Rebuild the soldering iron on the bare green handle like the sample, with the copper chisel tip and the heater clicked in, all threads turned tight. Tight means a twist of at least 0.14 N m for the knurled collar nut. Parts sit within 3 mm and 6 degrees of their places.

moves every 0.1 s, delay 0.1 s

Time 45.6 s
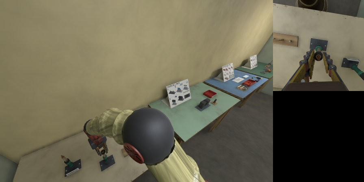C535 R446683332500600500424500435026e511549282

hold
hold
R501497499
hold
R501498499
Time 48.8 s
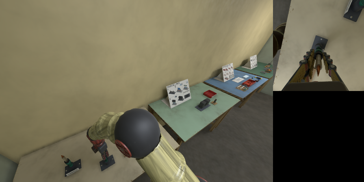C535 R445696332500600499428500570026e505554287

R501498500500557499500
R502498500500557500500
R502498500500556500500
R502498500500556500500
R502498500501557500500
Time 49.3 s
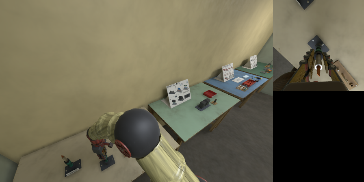C535 R445696332500600499534501594026e506554287

R502498500500557500500
R502498499500556500500
R502498499500556499500
R502498499500556499500
R502498499501556500500
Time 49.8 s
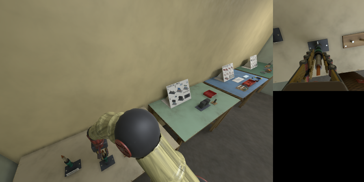C535 R446696332500600499596500528026e505554287

R502498499501557500500
R501498499500557499500
R501497499500556499500
R501497499500556500500
R501497499500557500500
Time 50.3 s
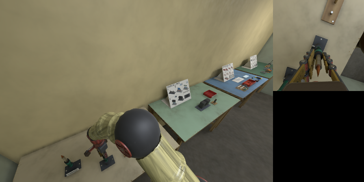C535 R446696332500600500572500431026e505554287

R501497499500557500500
R501497499500556500500
R501497499500556500500
R500497499500553500500
R500497499500534500500
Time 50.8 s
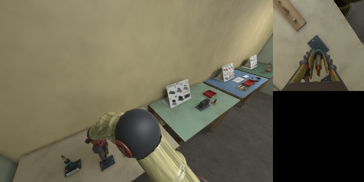C535 R446697332500600500477500403026e506554287

hold
hold
R501497500500500500500
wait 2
R501497500500499500512
hold
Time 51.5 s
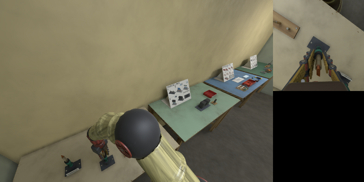C535 R446697332500600500458500409026e506554287

hold
hold
hold
hold
R501499499500496500500
R501499499500477500500
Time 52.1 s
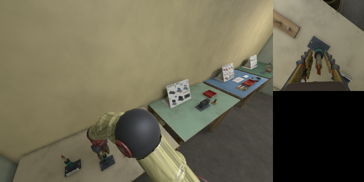C535 R446696332500600500458500409038e506554287

R501499499500456500500
R501498499500446500500
R501498499500444500500
R501498500500443500500
R501498500499443500500
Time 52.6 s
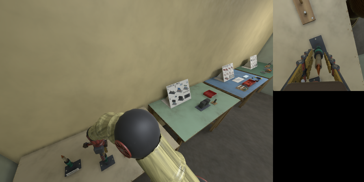C535 R445696332500600500531500405038e505554287

R501498499499444500500
R501498499500444501500
R502498499500444501500
R502498499500444500500
R501498499500444500500
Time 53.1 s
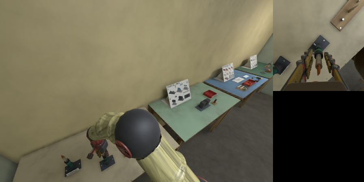C535 R446696332500600500599500489038e506554287

R501499500500444500500
R501498500500444500500
R501498499499443500500
R501498499500443500500
R501499499500444500500
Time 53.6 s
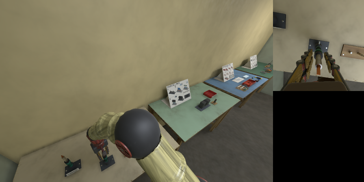C535 R445696332500600499567500574038e505554287

R501498499500444500500
R501498499500444500500
R501498499500444501500
R502498499500444500500
R502498499500443500500
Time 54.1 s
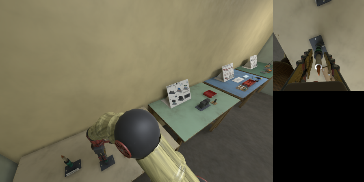C535 R445696332500600500470500595038e505554287

R501498499500443500500
R501499499500444500500
R501498499499444500500
R501498500499444500500
R501498500500444501462
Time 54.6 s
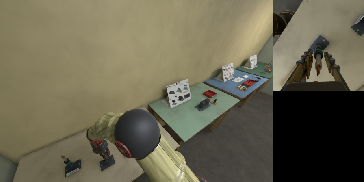C535 R445696332501600500402501522038e505554287

R502498499500444501500
R502498499500447500500
R502498499500467500500
R501499499500492500500
R501498499500521500500
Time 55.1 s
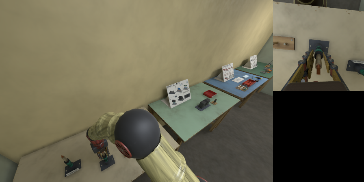C535 R446696332500600500423500437028e505554287

R501498500500544500500
R501498500500555500500
R501498500501557500500
R501498500501557500500
R501498500500556500500
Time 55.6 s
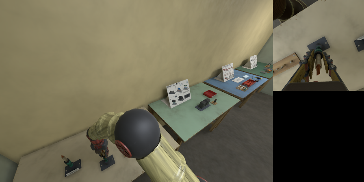C535 R446696332500600500401500515026e506554287

R501498500500556500500
R501498500501556500500
R501498500501556500500
R501498500500557500500
R501498500500557500500
